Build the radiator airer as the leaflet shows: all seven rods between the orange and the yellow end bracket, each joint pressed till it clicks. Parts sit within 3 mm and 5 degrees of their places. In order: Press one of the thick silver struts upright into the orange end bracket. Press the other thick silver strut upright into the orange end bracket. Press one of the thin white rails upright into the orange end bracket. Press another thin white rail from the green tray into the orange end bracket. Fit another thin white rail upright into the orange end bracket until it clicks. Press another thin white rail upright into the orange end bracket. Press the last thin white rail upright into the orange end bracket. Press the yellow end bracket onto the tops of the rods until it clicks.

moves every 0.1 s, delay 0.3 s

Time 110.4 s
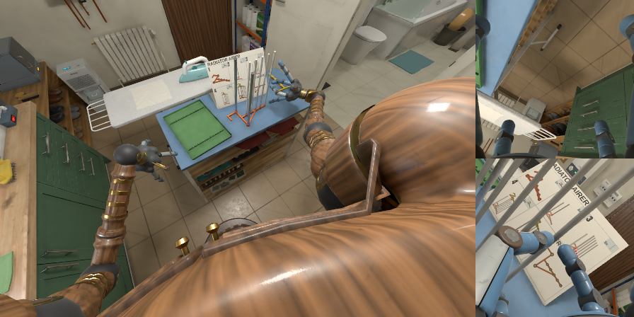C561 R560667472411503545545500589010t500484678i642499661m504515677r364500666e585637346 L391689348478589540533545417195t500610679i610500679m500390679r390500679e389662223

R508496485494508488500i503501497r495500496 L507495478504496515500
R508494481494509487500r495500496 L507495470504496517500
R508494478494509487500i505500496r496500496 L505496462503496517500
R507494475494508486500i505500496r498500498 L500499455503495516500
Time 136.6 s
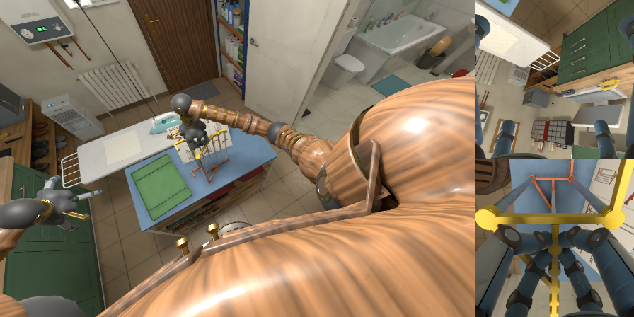C561 R447684374500600503518497598012t500484677i516501678m501516678r484499677e548637354 L324668288451582528533548419195t500610679i610500679m500390679r390500679e352598164

Rt500499499i501500499m499501499r499500499
Rt500498499i501500499m499501499r498500499
Rt500493500i506499500m499508500r493500501
Rt500491501i509499500m499510500r489501502
Ri507499501r487501503
Rt500497501m499503500r487502503
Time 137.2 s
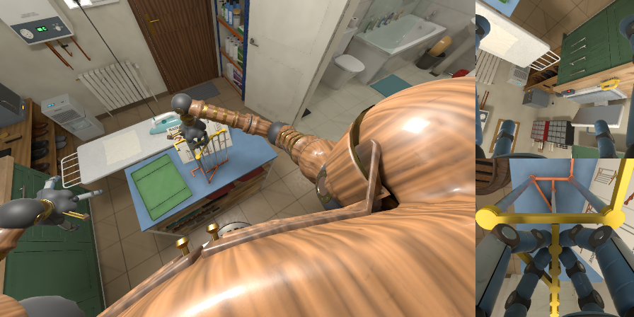C561 R447684374500600502518498598018t500481677i519501678m501519678r483499676e548637354 L324669288451582528533548419195t500610679i610500679m500390679r390500679e352598164

R502498499t500500501i504499502r487502504
R502490499i505499503m500499501r488502505e500489510
R502483500500500501500t500495500i511499503m500504501r484502504e503480517
R502481500501500503500t500489500i514499501m500510500r482501501e508479517
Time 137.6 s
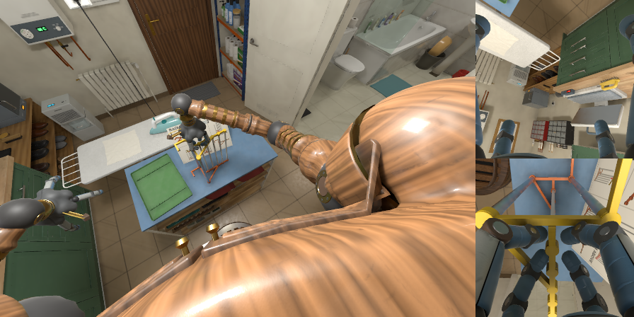C561 R447684374500600502518498598035t500473678i523501677m500527678r476499676e548637354 L324669288451582528533548419195t500610679i610500679m500390679r390500679e352598164

R501482498501500507500t500485500i515500500m500515500r479500500e513485512
R497483494501499511500t500484500i516500499m500518500r487499499e517497502
R491483489502499515500t500483500i517500499m500519500r490499499e515508493
R481484482503499516500t500488500r496499499e507513490
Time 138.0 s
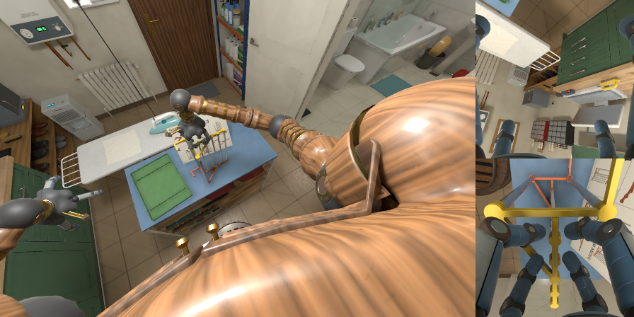C561 R447677373497600504518497598048t500465679i535500679m500533679r457501680e552629360 L324668288451582528533548419195t500610679i610500679m500390679r390500679e352598164

R472486476503499514500e496513491
R467488473504499512500e486510492
R466491470505500509500e481508493
R470495466505501505500e476505495
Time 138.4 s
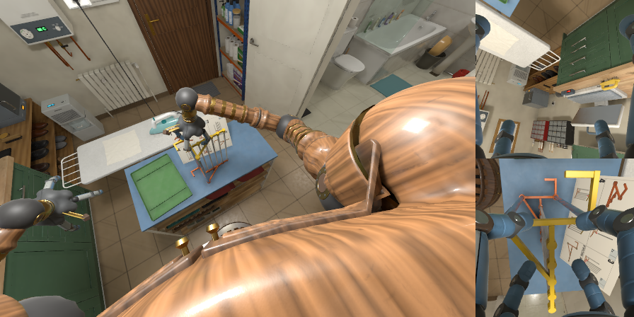C561 R439670368476597507517497598087t500447679i553500678m500553679r445500679e555634356 L324668288451582528533548419195t500610679i610500679m500390679r390500679e351598164

R477498464506501502500e473502497
R485499469506502499500
R492498477504502497500
R497498488
